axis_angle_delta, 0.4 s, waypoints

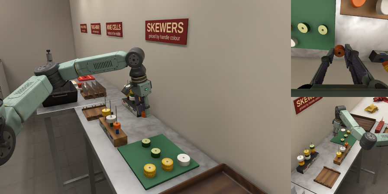R 768 78 135, 18 1 -98, -3 100 0, 30. Camera 359 -573 489, 50 79 -35, 84 -54 0

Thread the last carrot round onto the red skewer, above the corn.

position: -4.4 7.5 5.1; rotation: 0.25 0.97 0.03 0.4; gripper: 2.2
